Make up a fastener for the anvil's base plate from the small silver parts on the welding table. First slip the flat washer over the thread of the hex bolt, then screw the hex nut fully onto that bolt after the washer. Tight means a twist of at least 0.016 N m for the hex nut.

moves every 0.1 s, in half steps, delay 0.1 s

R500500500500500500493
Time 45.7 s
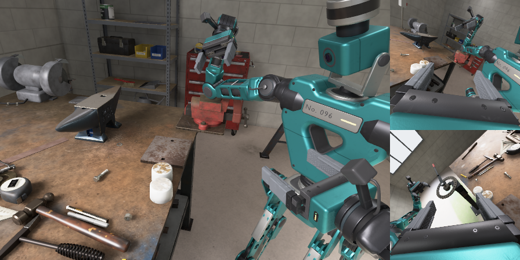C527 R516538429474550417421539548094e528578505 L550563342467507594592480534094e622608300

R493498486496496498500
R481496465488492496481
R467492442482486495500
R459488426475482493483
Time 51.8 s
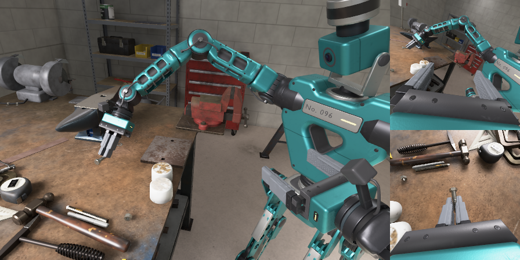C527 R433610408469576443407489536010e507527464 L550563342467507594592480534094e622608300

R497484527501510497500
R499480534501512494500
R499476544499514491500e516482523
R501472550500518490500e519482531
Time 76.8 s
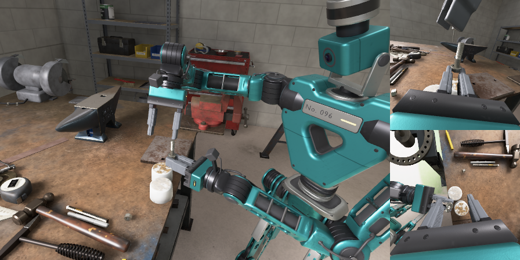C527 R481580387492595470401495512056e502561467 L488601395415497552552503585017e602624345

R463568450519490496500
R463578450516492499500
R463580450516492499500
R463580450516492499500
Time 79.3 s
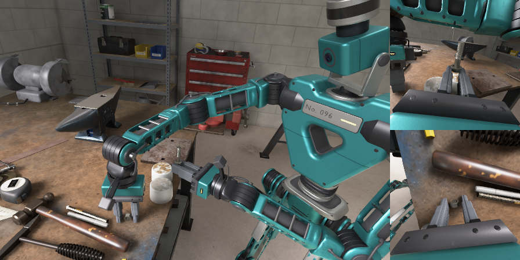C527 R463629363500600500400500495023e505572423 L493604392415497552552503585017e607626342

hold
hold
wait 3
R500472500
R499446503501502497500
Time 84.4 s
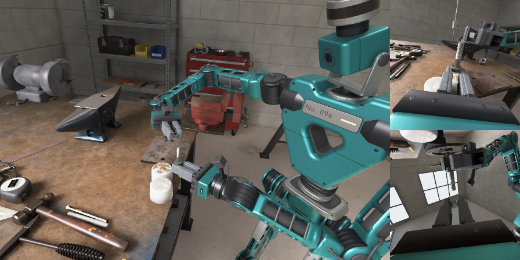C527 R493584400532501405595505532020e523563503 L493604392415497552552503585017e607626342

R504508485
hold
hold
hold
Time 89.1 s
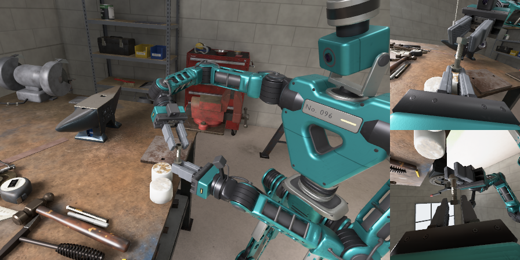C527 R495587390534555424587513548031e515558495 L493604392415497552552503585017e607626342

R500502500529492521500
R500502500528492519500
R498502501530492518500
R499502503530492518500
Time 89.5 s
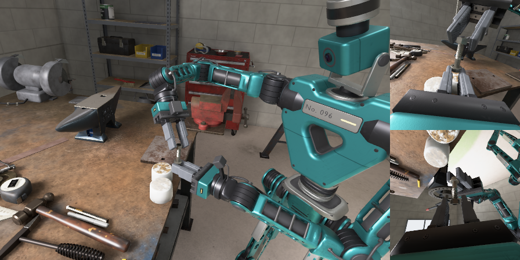C527 R495588390529575440581514556031e511555489 L493604392415497552552503585017e607626342

R501500502528492519500
R501500502528492519500
R498500501528492519500
R498500501529492521500
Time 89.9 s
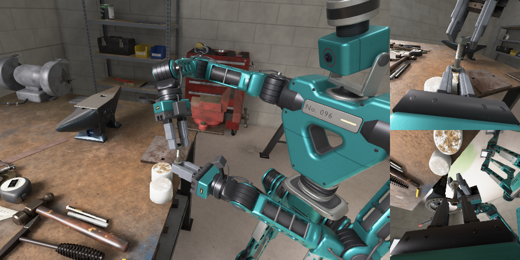C527 R495588391520589460576512564031e507550482 L493604392415497552552503585017e607626342

R499502503529492521500
R499500503528494519500
R498500501528494519500
R498500501530492518500e491466452
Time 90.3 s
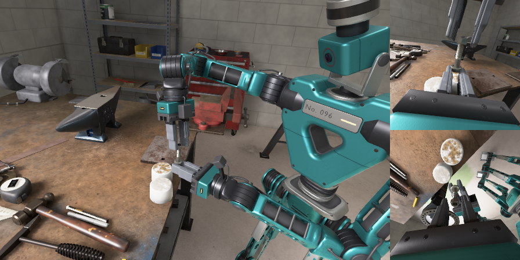C527 R495588391507598481571508570031e504545473 L493604392415497552552503585017e607626342

R498500501528492519500
R501498502522494514500
R501500502514496510500
hold
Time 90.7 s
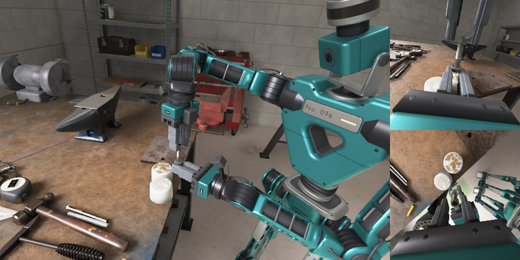C527 R495588391497600498567503574031e503540465 L493604392415497552552503585017e607626342

hold
R500500500500500500500
hold
R500500500502494499496
R502502499502462499500
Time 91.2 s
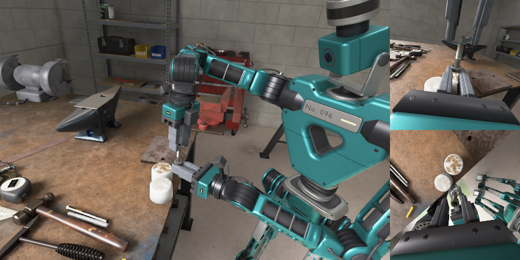C527 R495588392496600499565503576031e503540465 L493604392415497552552503585017e607626342

R502502499503426501500
R500502500503410501500
R500500500503408501500
R500502500503408501500
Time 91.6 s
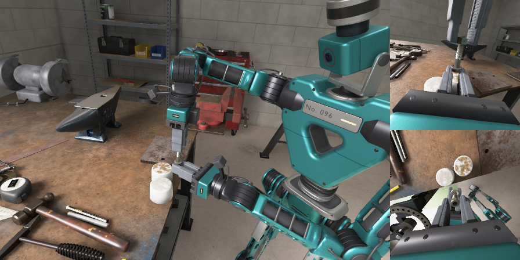C527 R495588391497600499510501600027e503542464 L493604392415497552552503585017e607626342

R500502500503414501500
R500500500501446502500
hold
R500500500500498500500
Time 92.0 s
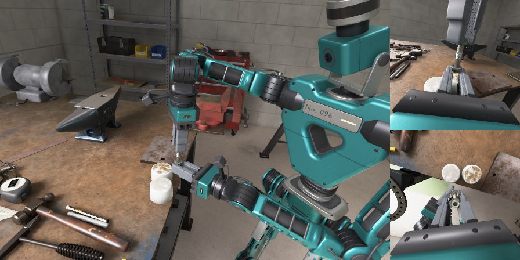C527 R495588391496600499469500595027e502543464 L493604392415497552552503585017e607626342

R500500500500500500473
hold
hold
hold
hold
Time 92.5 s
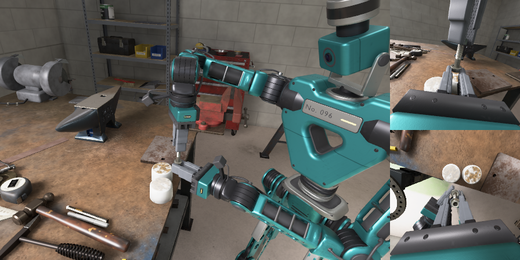C527 R495588391496600499469500595018e502543464 L493604392415497552552503585017e607626342

hold
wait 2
R500500500499546498500e503488501
R500502500496592498500
R500500500497606499500
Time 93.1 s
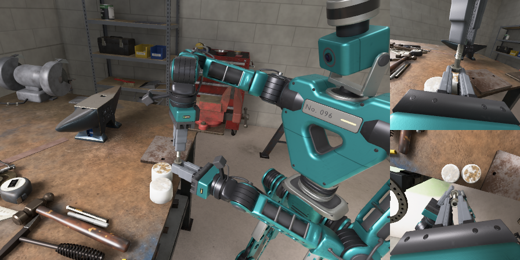C527 R495588391496600499492500600017e503542465 L493604392415497552552503585017e607626342

R500500500497608499500
R500500500497610499500
R500500500494610499500
R500500500496608501500
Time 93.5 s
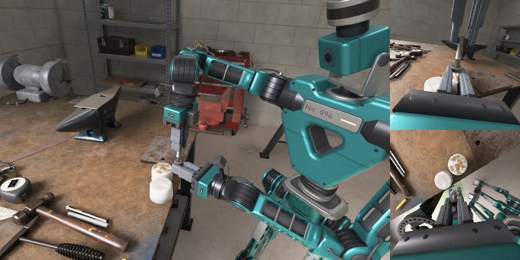C527 R495588391496600500567503574017e503541465 L493604392415497552552503585017e607626342

R500500500497600499500e503488501
R500500500497564499500
hold
R500502500500504500500
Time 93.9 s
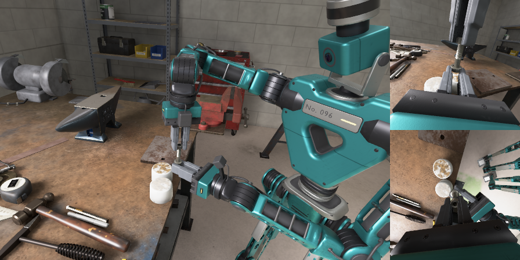C527 R495588391496600499597504524017e503539465 L493604392415497552552503585017e607626342

hold
hold
R500500500500498500510
hold
R500500500500500500500
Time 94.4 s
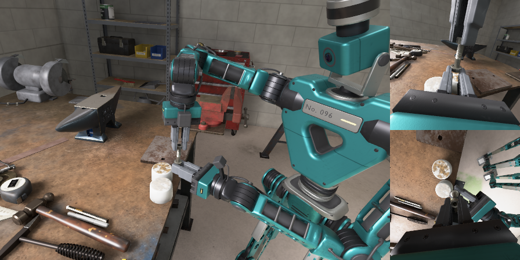C527 R495588391497600499597503524018e503539465 L493604392415497552552503585017e607626342

hold
R500500500500492500500
R500500500501456502500
R500500500503416501500
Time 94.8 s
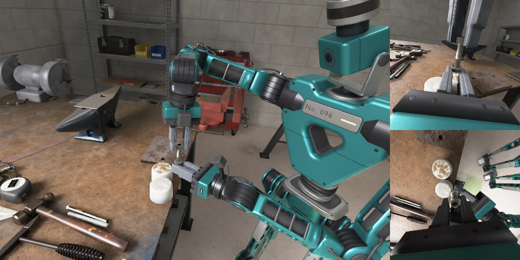C527 R495588391497600499595504531027e503540465 L493604392415497552552503585017e607626342

R500500500503398501500
R500500500503394501500
R500500500504394502500e500502500
R500500500504394502500
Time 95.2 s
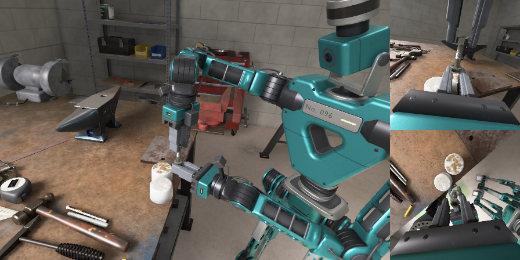C527 R495588391496600499548503588027e503542465 L493604392415497552552503585017e607626342

R500500500504392499500
R500500500504392499500
R500500500503394501500
R500500500503394501500e499504498
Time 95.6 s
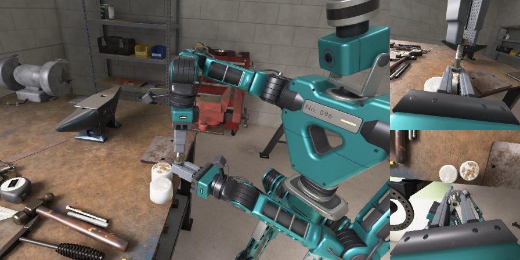C527 R495588391497600499469500595027e502543464 L493604392415497552552503585017e607627342

R500500500503394501500
R500500500503394501500
R500500500504394502500
R500500500504392502500e500500500
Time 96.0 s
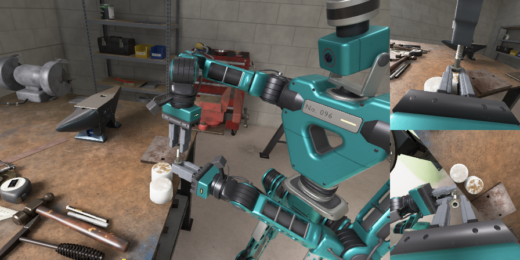C527 R495588391497600499410497544027e502545464 L493604392415497552552503585017e607627342

R500500500503392501500
R500500500503394501500
R500500500504394499500
R500500500504394499500
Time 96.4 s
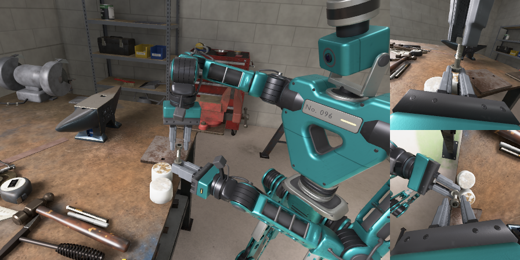C527 R495588391496600499406496466027e502546464 L493604392415497552552503585017e607627342

R500500500503394501500e500500500
R500500500503394501500
R500500500504394502500
R500500500504394502500
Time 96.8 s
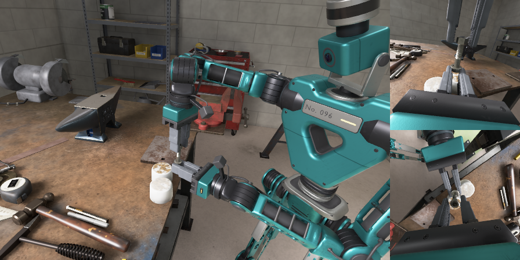C527 R495588391497600499459498409027e502547464 L493604392415497552552503585017e607626342

R500500500503392501500
R500500500504392499500
R500500500504394499500e500500500
R500500500503402501500
